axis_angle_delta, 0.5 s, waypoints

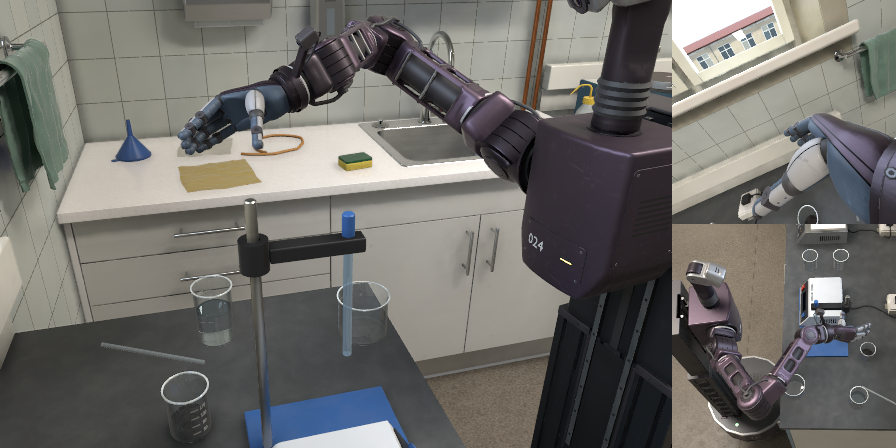R 552 -150 1326, 54 72 -44, 80 -60 -1, 81, tips 13 -10 103, 18 89 104, 3 90 105, -11 90 102, -24 88 86. Camera 678 544 1546, -34 -83 -44, -93 38 0

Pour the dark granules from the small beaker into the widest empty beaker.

position: 4.9 -2.9 -11.1; rotation: -0.18 0.15 0.97 12.7
